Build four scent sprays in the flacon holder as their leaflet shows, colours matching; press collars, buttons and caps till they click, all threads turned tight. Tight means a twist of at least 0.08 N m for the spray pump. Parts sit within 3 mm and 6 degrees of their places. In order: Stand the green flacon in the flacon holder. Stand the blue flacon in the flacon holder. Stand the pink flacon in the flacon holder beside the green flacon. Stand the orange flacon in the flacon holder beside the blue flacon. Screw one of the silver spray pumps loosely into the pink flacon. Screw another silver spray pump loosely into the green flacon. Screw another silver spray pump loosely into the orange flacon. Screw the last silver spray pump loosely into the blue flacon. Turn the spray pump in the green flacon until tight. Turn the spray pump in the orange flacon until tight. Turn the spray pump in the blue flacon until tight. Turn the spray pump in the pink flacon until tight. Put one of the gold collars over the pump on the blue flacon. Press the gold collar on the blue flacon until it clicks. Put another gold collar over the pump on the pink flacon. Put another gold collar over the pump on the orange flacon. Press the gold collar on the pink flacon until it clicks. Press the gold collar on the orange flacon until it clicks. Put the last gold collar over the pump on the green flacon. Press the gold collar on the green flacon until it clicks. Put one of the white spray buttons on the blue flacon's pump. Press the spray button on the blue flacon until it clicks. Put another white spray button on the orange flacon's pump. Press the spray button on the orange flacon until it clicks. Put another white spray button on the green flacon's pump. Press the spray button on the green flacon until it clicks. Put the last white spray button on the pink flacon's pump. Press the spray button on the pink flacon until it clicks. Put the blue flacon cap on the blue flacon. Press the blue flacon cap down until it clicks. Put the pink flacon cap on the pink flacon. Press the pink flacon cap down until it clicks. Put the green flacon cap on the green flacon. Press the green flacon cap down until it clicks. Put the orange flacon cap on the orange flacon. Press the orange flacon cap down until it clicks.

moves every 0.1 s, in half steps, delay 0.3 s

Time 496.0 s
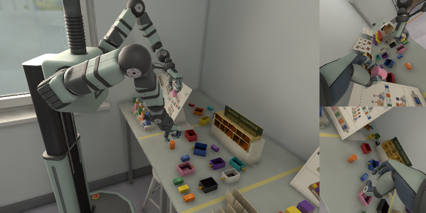C527 R517645448500600500577501564012t514522591i514557591m506537563r492534556e483540394 L521613518504598479431518570023t512478604i520442605m506443605r491464546e470514543

L415558625512502499500e497538560
L398558618512502499500e493540558
L386554606514504501500e491540555
L377548593514506503500e489538551
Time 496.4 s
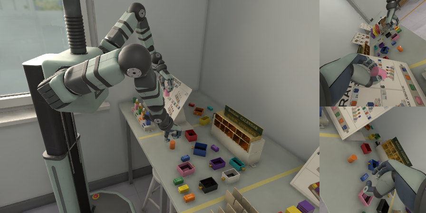C527 R517645448500600500577501564012t514522591i514557591m506537563r492534556e483540394 L510623541505599485431514571022t512478604i520442605m505443605r491464546e469519551

L376540579512506503500e487536547
L385530560510506505500e486534539
L398522546508506506500e488528531
L420514530506506504500
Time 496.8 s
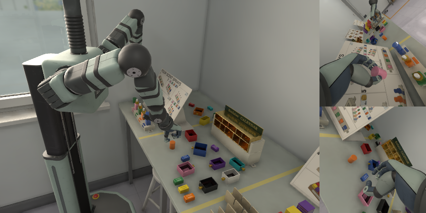C527 R517645448500600500577501564012t514522591i514557591m506537563r492534556e483540394 L483635565503600495434506575022t512478604i520442605m505443605r491464546e466529566

L439510519504504504500
L466504508
L486500503
L496498498
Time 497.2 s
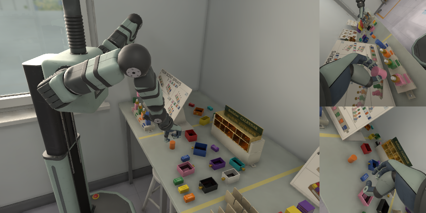C527 R517645448500600500577501564012t514522591i514557591m506537563r492534556e483540394 L465639572500600499437501578022t512478604i520442605m505443605r491464546e463533572

hold
hold
L498510498
L498520498
L498516498
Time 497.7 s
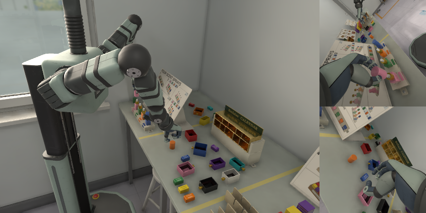C527 R517645448500600500577501564012t514522591i514557591m506537563r492534556e483540394 L464639573500600500437500578022t512478604i520442605m505443605r491464546e463534572

hold
hold
hold
hold
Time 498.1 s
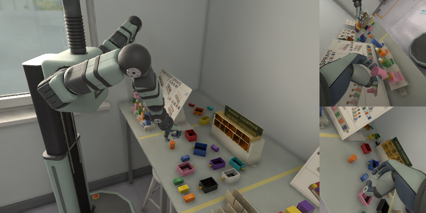C527 R517645448500600500577501564012t514522591i514557591m506537563r492534556e483540394 L464642573500600499437500578022t512478604i520442605m505443605r491464546e463536573

hold
L500510498
L500520498
L500526498
L498526498
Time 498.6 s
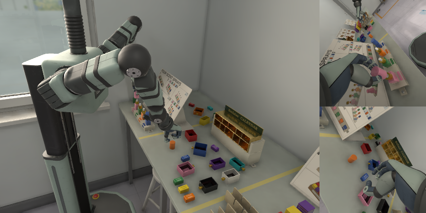C527 R517645448500600500577501564012t514522591i514557591m506537563r492534556e483540394 L464642573500600500437500578022t512478604i520442605m505443605r491464546e463536574

L498526498
L498524498
L498524498
L498522498
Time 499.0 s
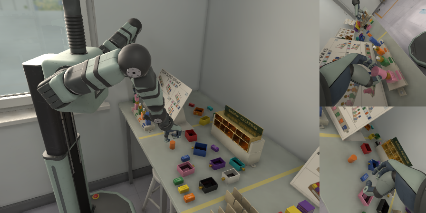C527 R517645448500600500577501564012t514522591i514557591m506537563r492534556e483540394 L464647573500600499437500578022t512478604i520442605m505443605r491464546e462540576

L498514498
hold
L498498498502500500500t502485496i498509497m501507498
hold
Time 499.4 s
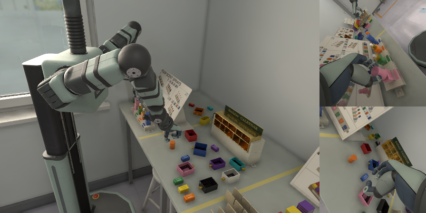C527 R517645448500600500577501564012t514522591i514557591m506537563r492534556e483540394 L464653573500600499437500578022t512478604i520442605m505443605r491464546e461544579

hold
Lt501488497i499506499m500505499
Lt500496499i500502500m500501500
Lt500500499i500499500m500499500
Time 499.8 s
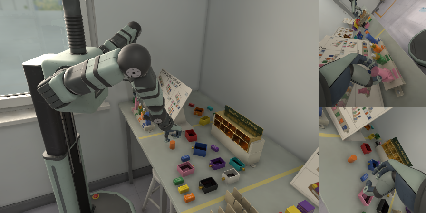C527 R517645448500600500577501564012t514522591i514557591m506537563r492534556e483540394 L464653573500600500437500578022t512478604i519443604m506443605r491464546e462544578

L498496498t500501500
L498484498i500499500m500499500
L498474498t500501500i500499500m500499500
L498472500t500502500i500497500m500497500
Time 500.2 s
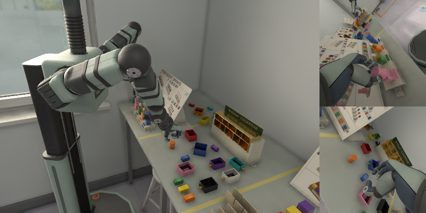C527 R517645448500600500577501564012t514522591i514557591m506537563r492534556e483540394 L464653573500600500437500578025t512480604i520441605m506442605r491464546e462544578

L498478500
L498488500t500502500r500501501
Lt500502500m500499500r500501504
Lm500499500r500502506
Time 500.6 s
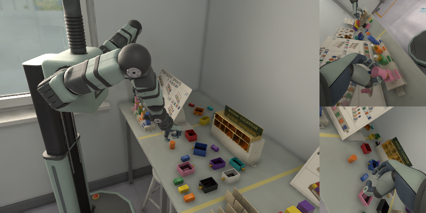C527 R517645448500600500577501564012t514522591i514557591m506537563r492534556e483540394 L464648573500600500437500578029t512481604i520439605m506440605r491464546e463540576

Lr500501506
Lt501499500m500502500r500501505
Lt501495500i500504500m500505500
L498500498t500492500i500507500m500509500r500500502
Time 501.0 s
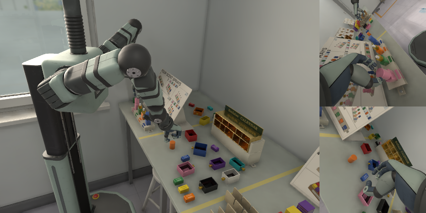C527 R517645448500600500577501564012t514522591i514557591m506537563r492534556e483540394 L464648573500600500437500578032t512483604i520438605m506438605r491466551e463540576

Lt500490500i500510500m500510500
Lt500491500i500509500m500505500
L498500498t500498500i500504500m499504500
L498502498t500498500i500503500
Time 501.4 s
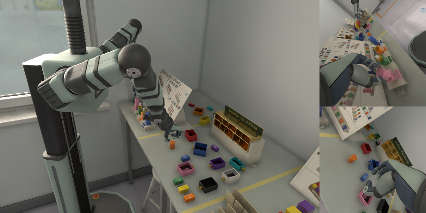C527 R517645448500600500577501564012t514522591i514557591m506537563r492534556e483540394 L464648573500600500437500578021t513478604i520443605m506445605r491466555e463540576

Lt500500499i501500500
L496500498t501494498i500503499m500503498r500500499
Lt500499501i500501500m500501500r501500500
L498500498t500500501m500501500r501500500
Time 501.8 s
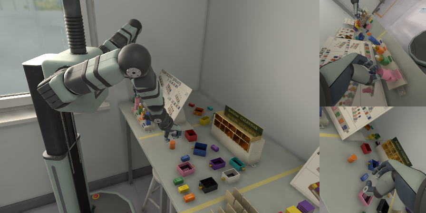C527 R517645448500600500577501564012t514522591i514557591m506537563r492534556e483540394 L464648573500600500437500578010t513472604i520450605m505450605r491466555e462541576

L498506498t500495498i499503499m500504499r500500499
L498512498t500500501i500500501m500499500r499500500
L498514498t500496499i500501500m500501500
L498514500t501492497i500503499m500503498r500500498
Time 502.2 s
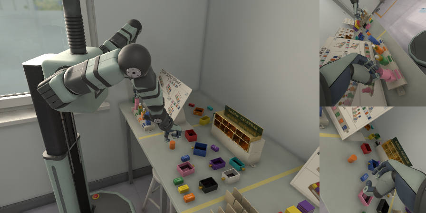C527 R517645448500600500577501564012t514522591i514557591m506537563r492534556e483540394 L464649573500600500437500578006t513470604i520451605m505452605r492466555e462541577

L498518500t501487495i499505498m500506497
L500522502t501490497i499504499m500504499
L496520504t501492497m500503499r500500498
L496522504t501493498m500501500r500500498
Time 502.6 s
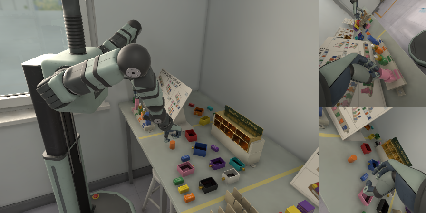C527 R517645448500600500577500564012t514522591i514557591m506537563r492534556e483540394 L464650573500600500437500578000t514465602i519455604m505455603r492466554e462542577

Lt500496499i500500501m500499500r500500498
Lt500499500i500499501m500498501r500500498
Lt500501501i501498501m500498501r500500498
Lt500502501i501497501m500498501r500499498
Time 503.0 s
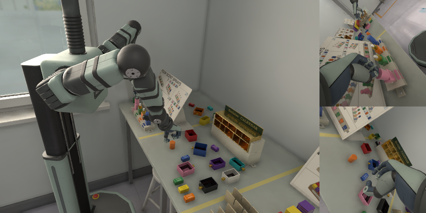C527 R517645448500600500577500564012t514522591i514557591m506537563r492534556e483540394 L464650572500600500437500578000t513463602i519456603m505456603r492466551e462542577

L496522504t500503501m500497501r500499499
L496510504t499506502i501495502m500495502r500500501
L496498504t499511502i501491502m500491502r500501504
L496492502t499514503i501488502m500489502r500501505
L498486498t500513502i501489501m500491501r500500505
L498482496t500507501i500493501m500494501
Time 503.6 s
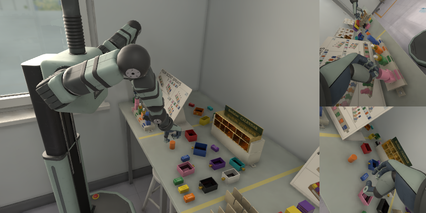C527 R517645448500600500577500564012t514522591i514557591m506537563r492534556e483540394 L464650573500600500437500578000t513464602i519455603m505453604r492466550e462542577

L498482496i500498500m500498500
hold
L498496498m500501500
hold
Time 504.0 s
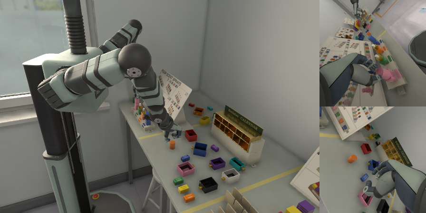C527 R517645448500600500577501564012t514522591i514557591m506537563r492534556e483540394 L464648573500600500437500578022t513478605i520443605m505443605r492466555e463540576

hold
Lt500499500
L498498498
L498496500t500501500i500498500m500498500
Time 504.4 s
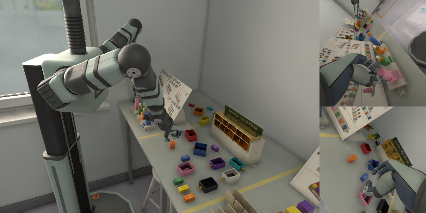C527 R517645448500600500577501564012t514522591i514557591m506537563r492534556e483540394 L464647573500600500437500578023t513479605i520443605m505443605r492466555e463540576

L500488504500492500500t500505500i500495500m500495500
L503480510500482500500t500509500i500492500m500491500
L507488520500462500500
L512502527500444498500
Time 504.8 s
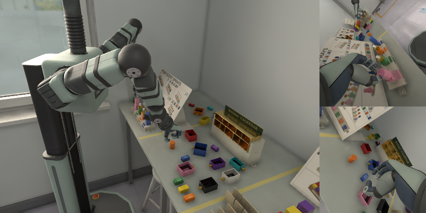C527 R517645448500600500577501564012t514522591i514557591m506537563r492534556e483540394 L465646574500600500436500576026t513480605i520441605m505441605r492466555e463539575

L514510535500432498500
L516512537500428500500
L516514537500428500500
L516514537500430500500
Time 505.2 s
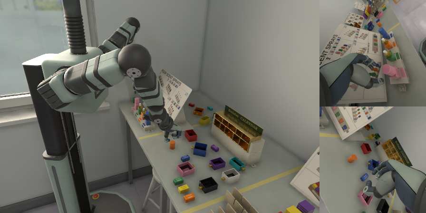C527 R517645448500600500577501564012t514522591i514557591m506537563r492534556e483540394 L467646579500600500413500549039t513487605i520435605m505434605r492466555e458538577

L510512536500430500500
L506512534500430500500e488498505
L500512532502430500500
L496512532502430500500
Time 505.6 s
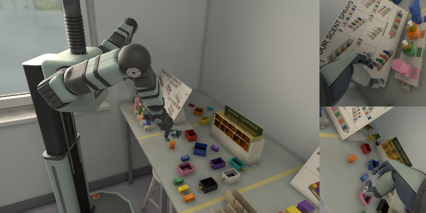C527 R517645448500600500577501564012t514522591i514557591m506537563r492534556e483540394 L471649587500600499400500499040t513487605i520435605m505434605r492466555e456539579

L492512530502430500500
L488512531500430500500
L482512529500430500500
L475514527500430500500
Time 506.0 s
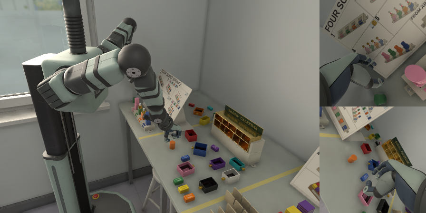C527 R517645448500600500577501564012t514522591i514557591m506537563r492534556e483540394 L470652595500600500414500449040t513487605i520435605m505434605r492466555e455539579

L471514524500430500500e516498491
L467512524500430500500e514500491
L465512526500430500500e514506495
L463512528502428500500e514514501
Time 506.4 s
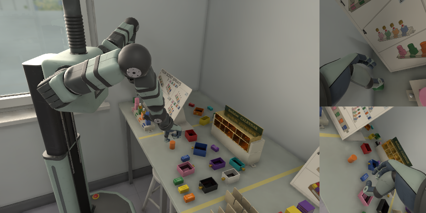C527 R517645448500600500577501564012t514522591i514557591m506537563r492534556e483540394 L466655601500600499449499414040t513487605i520435605m505434605r492466555e459538577

L463510526502430500500
L463512524500434500500
L471516518500448502500
L479518511500464502500
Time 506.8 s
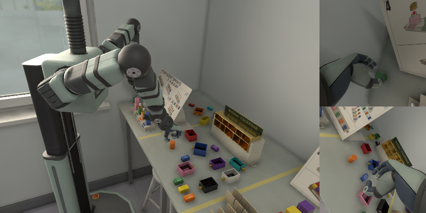C527 R517645448500600500577501564012t514522591i514557591m506537563r492534556e483540394 L460658606501600500497500400040t513487605i520435605m505434605r492466555e461541577

L488512505500482500500
hold
hold
hold
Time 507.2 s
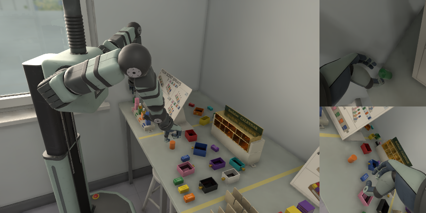C527 R517645448500600500577501564012t514522591i514557591m506537563r492534556e483540394 L455661609500600500525500403040t513487605i520435605m505434605r492466555e461545579

hold
L498514500
L498530500
L498536500
L500530498
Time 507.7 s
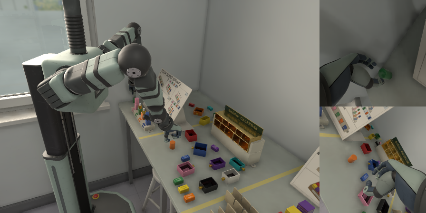C527 R517645448500600500577501564012t514522591i514557591m506537563r492534556e483540394 L455662609500600500525500403040t513487605i520435605m505434605r492466555e461546580

L498518498
hold
hold
hold
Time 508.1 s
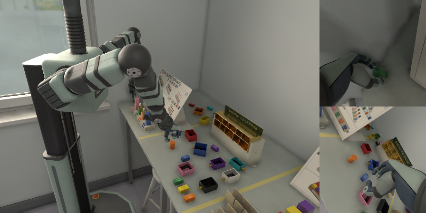C527 R517645448500600500577501564012t514522591i514557591m506537563r492534556e483540394 L455669609500600500525500403040t513487605i520435605m505434605r492466555e460553583

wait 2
Lt500495500i500503500m500504500
L498500498t500493500i500505500m500505500
Lm500505500
Lt500495500i500504500m500505500
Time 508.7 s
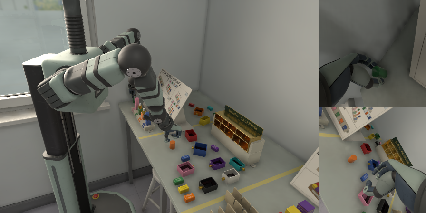C527 R517645448500600500577501564012t514522591i514557591m506537563r492534556e483540394 L455669609500600500525500403039t513487605i520435605m505434605r492466555e460553583

Li500504500m500505500
Lt500495499i500502500m500503499
Lt501489497i499504499m500504498r500500498
L498494500t501483495i499507498m500506497
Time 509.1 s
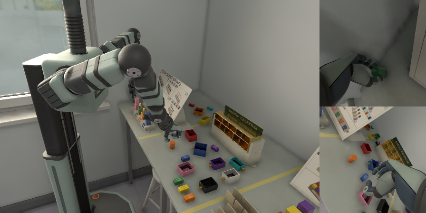C527 R517645448500600500577501564012t514522591i514557591m506537563r492534556e483540394 L455669609500600500525500403026t513480605i520440605m505441606r492466555e460553583

L498476500i499508498r500500497
L500454498i499509498m500508498
L500426494r500500498e510430467
L499406488r500500498e506412456
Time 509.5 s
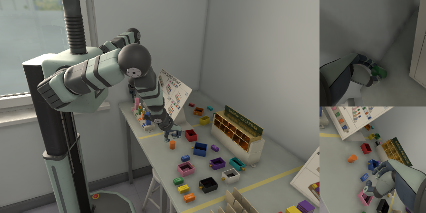C527 R517645448500600500577501564012t514522591i514557591m506537563r492534556e483540394 L455669609500600500525500403023t513477604i520441605m505442605r492466554e460551582

L502398472500496500500r500500498e505406444
L509404453500488500500e509414435
L518424429500466500500r500500498
L523450411500444502500
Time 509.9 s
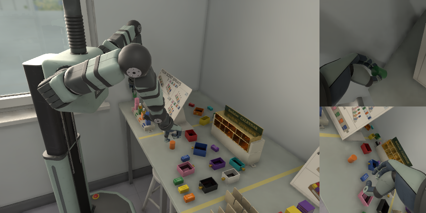C527 R517645448500600500577501564012t514522591i514557591m506537563r492534556e483540394 L456653608500600500525500403022t513477604i520441605m505443605r492466551e462534573

L527472400500438502500
L528488394500440502500r500499498
L528498390500442500500
L526500390500442500500
